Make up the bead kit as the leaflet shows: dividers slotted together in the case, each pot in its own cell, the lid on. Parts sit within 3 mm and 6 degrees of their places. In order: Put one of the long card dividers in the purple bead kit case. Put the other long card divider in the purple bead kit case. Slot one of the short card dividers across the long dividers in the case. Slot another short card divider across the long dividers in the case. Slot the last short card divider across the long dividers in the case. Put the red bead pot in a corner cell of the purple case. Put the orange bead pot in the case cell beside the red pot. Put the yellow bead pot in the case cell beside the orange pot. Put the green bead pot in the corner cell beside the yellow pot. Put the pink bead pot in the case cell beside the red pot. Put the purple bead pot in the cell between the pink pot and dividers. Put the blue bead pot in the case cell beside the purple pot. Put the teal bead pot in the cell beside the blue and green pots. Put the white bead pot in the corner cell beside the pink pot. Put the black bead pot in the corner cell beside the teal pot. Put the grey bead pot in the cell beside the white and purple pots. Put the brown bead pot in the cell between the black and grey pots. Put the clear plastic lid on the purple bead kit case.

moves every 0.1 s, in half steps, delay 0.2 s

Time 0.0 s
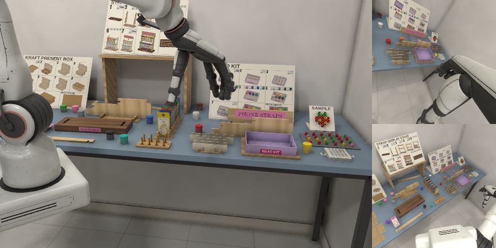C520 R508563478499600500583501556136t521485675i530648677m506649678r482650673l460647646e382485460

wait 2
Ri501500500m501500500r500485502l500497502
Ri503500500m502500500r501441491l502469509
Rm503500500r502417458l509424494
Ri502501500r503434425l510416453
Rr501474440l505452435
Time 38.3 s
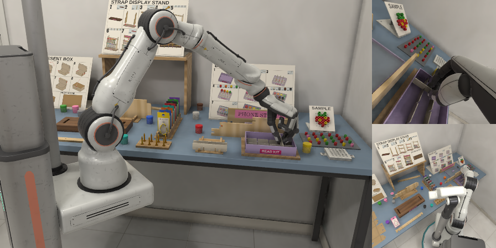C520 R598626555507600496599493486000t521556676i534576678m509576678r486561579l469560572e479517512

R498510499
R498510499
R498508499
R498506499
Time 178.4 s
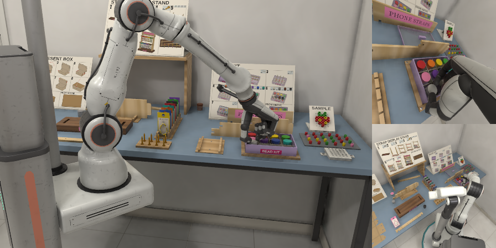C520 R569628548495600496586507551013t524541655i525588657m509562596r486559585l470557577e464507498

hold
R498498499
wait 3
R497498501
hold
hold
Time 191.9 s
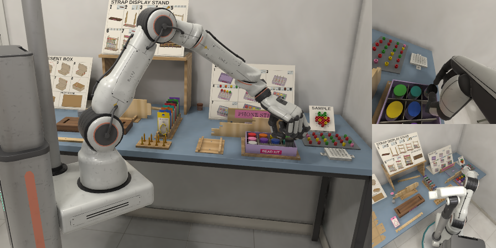C520 R601624542517598503584487448013t525542655i525589657m509562595r486559585l469557577e479516510

R498516499
R498510499
hold
R498500499
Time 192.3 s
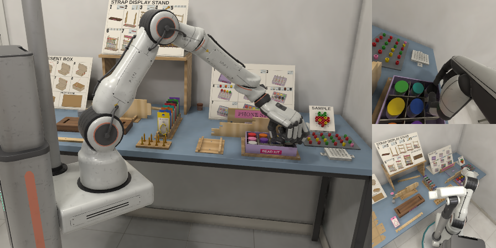C520 R601628542518598503584487448013t525542655i525589657m509562595r486559585l469557577e480517511

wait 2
Rt500501499i500499499
Rt500501500i500499500
Rt500499500i500501500
Rt500498500i500502500
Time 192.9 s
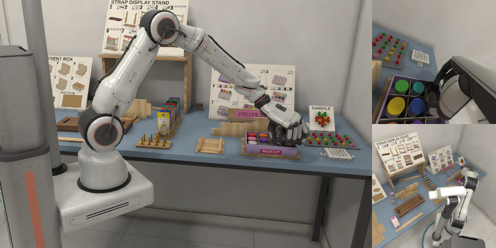C520 R601628542518598503584487448013t524542655i525590657m509562595r486559585l469557577e480517511

Rt500497500i500503500
Rt500498500i500503500m500500503r500499503l500500502
Rm500500506r500498504
Rm500500507r500498504l500500502
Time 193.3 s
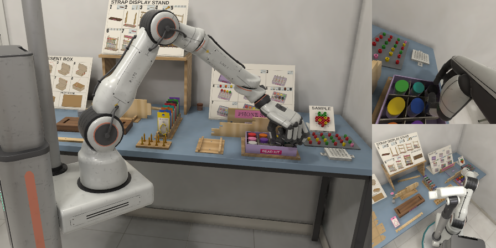C520 R601628542518598503584487448016t524540655i525592657m509562596r486559585l469557578e480517511

R498486499t500501500m500500506r500500503l501500502
R498464499r500500503l501500502
R486444503500498500500r500500503l500500502
R467438513500496500500m500500501r500500503l500500502
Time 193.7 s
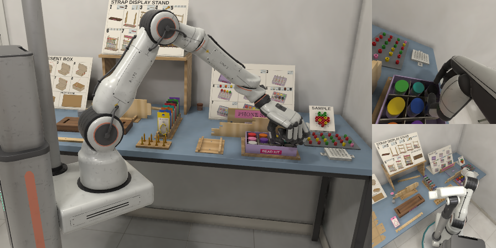C520 R601627542518598503584486448017t524540655i525593657m509562604r486557590l469557581e479516511

R441446525499496502500l500500502
R417456537499496502500
R405468542499494502500l501499501
R402476544500494504500l501499501
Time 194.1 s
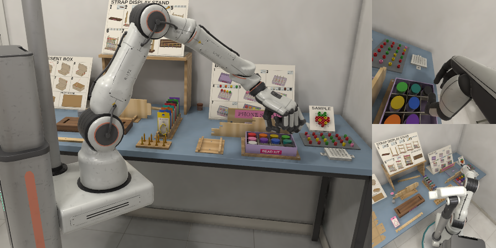C520 R592614546518598503586486450016t524540655i525593657m509562605r486557594l469557583e468510508

R402482544500494504500
R399484545500494504500
R399486545500494504500
R398486546500494504500
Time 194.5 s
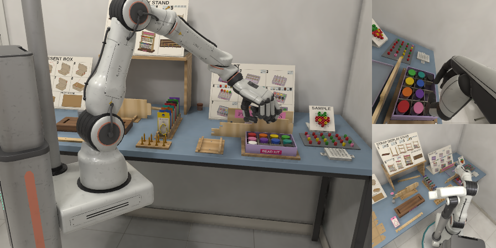C520 R571609556517598503588486454016t524540655i525593657m509562605r486557594l470556584e455505504

R399488545500494504500
R400488543499494506500
R401490546499494506500
R401492546500492504500
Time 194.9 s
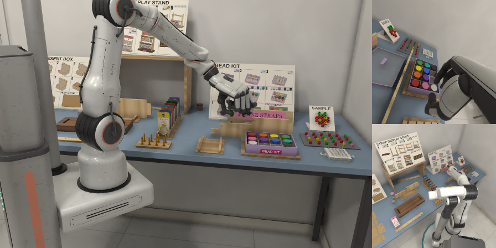C520 R549606566516599503590487458016t524540655i525593657m509562605r486557594l470556584e446503501

R398492546500492504500
R398492546500494504500
R401492546499494506500
R398494546499494506500
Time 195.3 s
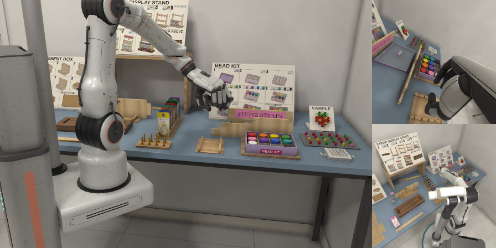C520 R527604577515599503592487462016t524540655i525593657m509562605r486557594l470556584e441503498

R398494546501494505500
R402496544501494505500
R399498545499492506500
R399500545499492506500
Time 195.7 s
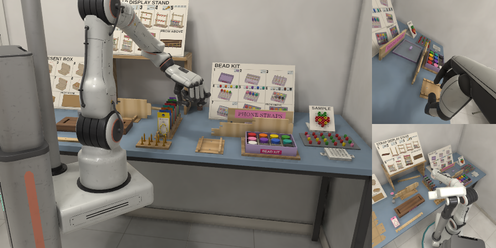C520 R505603587513599503593489466016t524540655i525593657m509562605r486557594l470556584e439503499

R398498546500494504500
R400500547500494504500
R400502547500494504500
R398502546500494504500
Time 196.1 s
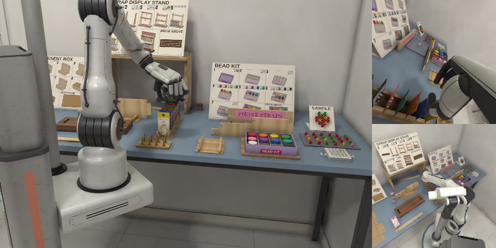C520 R483602597512599503595489470016t524540655i525593657m509562605r486557594l470556584e437503505

R399502545500492504500
R401504546500492504500
R400506547500494504500
R398506546500494504500
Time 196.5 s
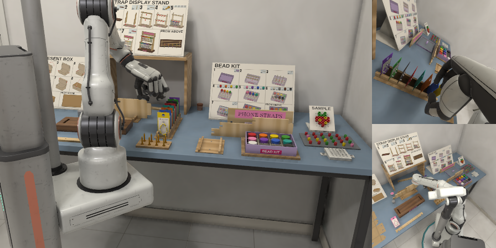C520 R461603607511599502596490475016t524540655i525593657m509562605r486557594l470556584e432506514

R398506546500494504500
R401508546500494504500
R401510546500492504500
R401510546500492504500
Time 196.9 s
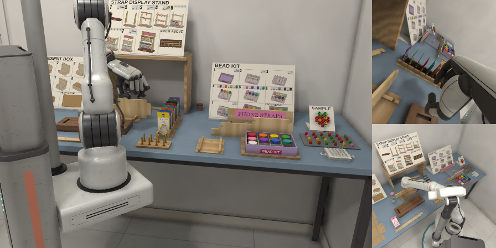C520 R438604618509600502597491479016t524540655i525593657m509562605r486557594l470556584e425511525

R398510546500494504500
R399512545500494504500
R399514545501492503500
R401514546501492503500
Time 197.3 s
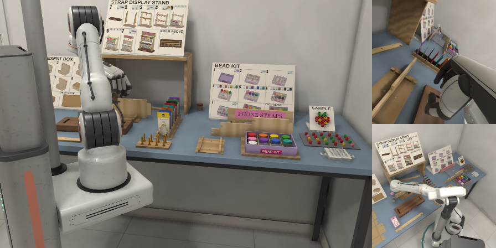C520 R416606628508600501598492483016t524540655i525593657m509562605r486557594l470556584e415519536

R402514547500494504500
R402518547500494504500
R407520543501494503500
R418524540501494503500
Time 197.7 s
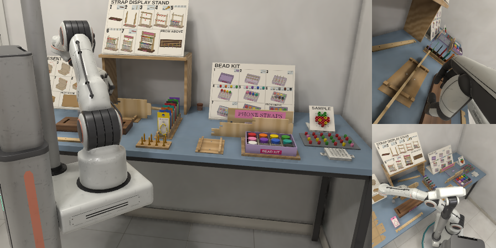C520 R394609638507600500599493488016t524540655i525593657m509562605r486557594l470556584e403534548

R427526536502494504500
R439538531502494504500
R449550528501494503500
R468552518
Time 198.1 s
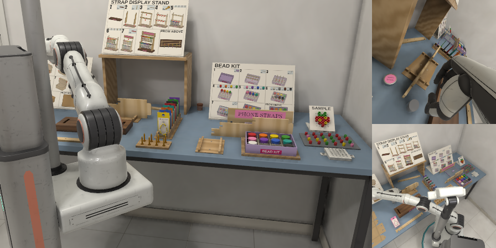C520 R377615646506600500599494492016t524540655i525593657m509562605r486557594l470556584e393553556

R489546507
R501526503
R502510501
hold
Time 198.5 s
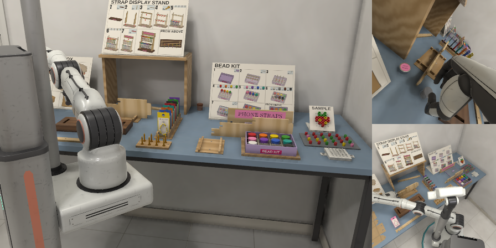C520 R371625649506600499600494494016t524540655i525593657m509562605r486557594l470556584e390564559

hold
hold
hold
R505498496
hold
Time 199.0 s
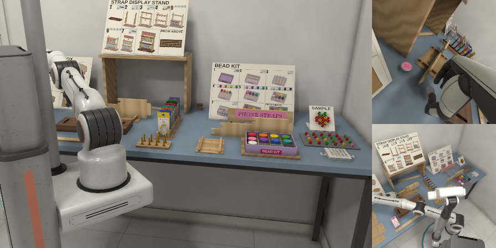C520 R371626650505600500600495494016t524540655i525593657m509562605r486557594l470556584e390564559

R505498496
hold
R504498498
hold
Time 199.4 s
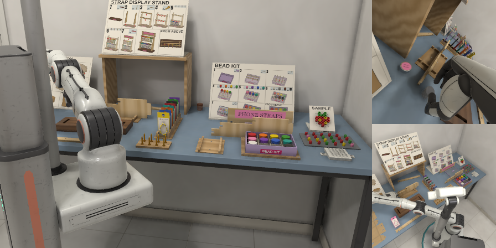C520 R371626649505600500600495494016t524540655i525593657m509562605r486557594l470556584e391562559

R502502497t499497500i499502500
R502506497
R502510497
R504514498
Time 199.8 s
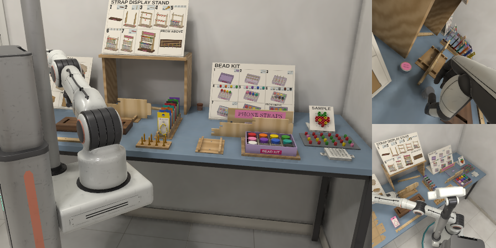C520 R371627649505600500600495494019t524538655i524595657m509562605r486557594l470556584e391562559

R503516499
R501512498
R502508497
hold
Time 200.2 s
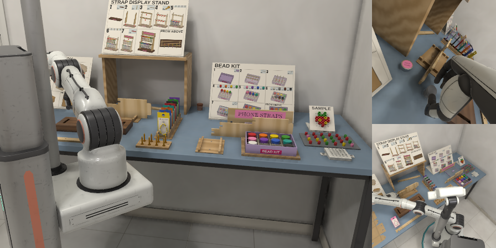C520 R371630649505600500600495494020t524537655i524595657m509562605r486557594l470556584e391563559

hold
hold
Rt501507500i501495500
hold
Ri501494500
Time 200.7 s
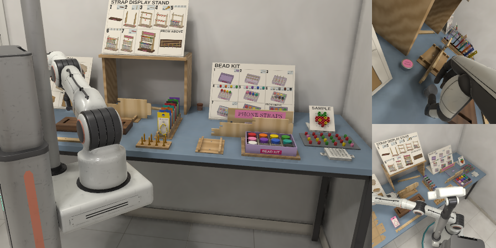C520 R371630649505600500600495494020t524538655i524595657m509562605r486557594l470556584e391562559

Rt500497499i500499499
Rt500499498i500497498m500500499r500500499l500500499
Rt500501498i500497498m500499495r500500496l500500496
R501494498t500503499i500496499r500500496l501501496
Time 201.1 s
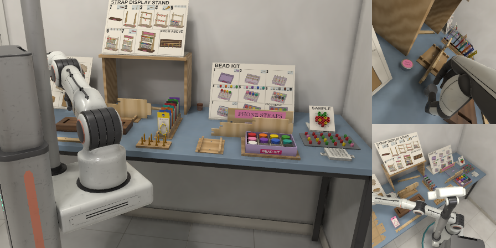C520 R371630649505600500600495494014t524541655i525591656m509562605r486557594l470556584e391562559

R501480498m500500495r500500496l501501496
R505464496t500503499m500500495r500500496l501501497
R510446492499502502500t500504499m500500496r500500496l500501497
R522438487500504500500i500496499m500500496r500501496l500501497
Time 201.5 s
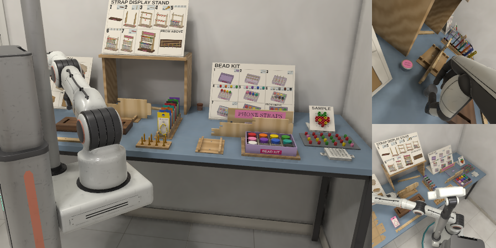C520 R371628649505600500600495494013t524541654i525589656m509561599r486557589l470557579e391561559

R541448478500504500500m500501496r499501496l500501497
R559456468500506500500
R573462460500508500500i501496498m500502498r499502498l500501498
R587466456500510500500
